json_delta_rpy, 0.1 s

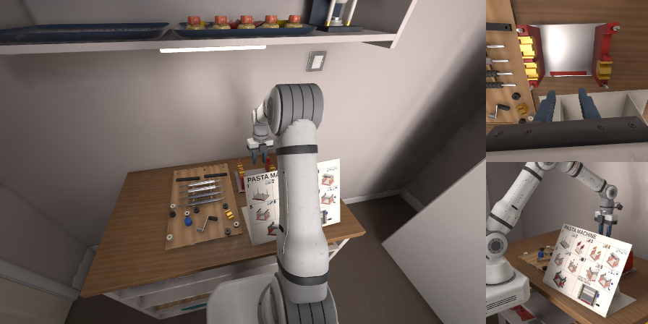R 616 -58 1044, -9 1 -100, 8 -100 -2, 38. Base. Camera 6 135 1608, 73 -14 -67, -18 -98 0

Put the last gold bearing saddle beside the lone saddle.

{"arm": {"position": {"x": -11.4, "y": 20.1, "z": -2.4}, "rotation": {"roll": -0.1, "pitch": 1.6, "yaw": 1.2}}}
